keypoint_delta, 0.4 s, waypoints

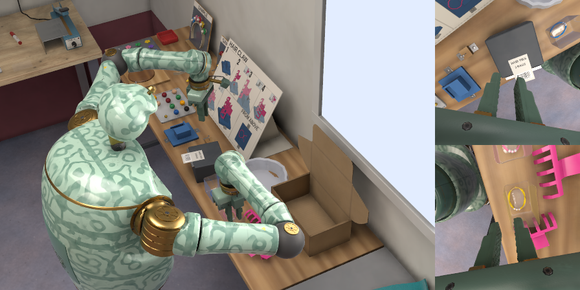R -52 1362 1291, 0 100 0, 91 0 41, 19. L -143 1248 1659, 0 100 0, -36 0 -93, 20. Base. Camera 1479, -5 64 77, 100 8 0

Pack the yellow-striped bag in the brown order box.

R501547503498500499499501499 L501500500
